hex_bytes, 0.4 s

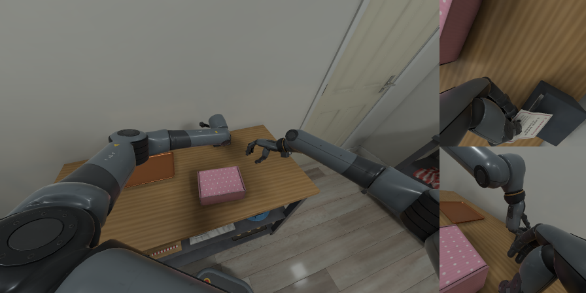R 162 539 468, -42 91 -6, -61 -22 76, 40, tips 17 19 123, 26 75 125, 6 75 125, -15 75 121. L 24 564 655, 19 41 89, -11 -89 44, 0, tips 17 -38 123, 24 -52 124, 6 -51 125, -13 -47 121. Base. Head 18 45. Camera 697, 0 71 71, 100 0 0

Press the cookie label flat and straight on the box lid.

88B85786880980A7E99688008008008008008008008008008008008008E683761081C801800FFF800800800800800800800800800800800800800800800800800
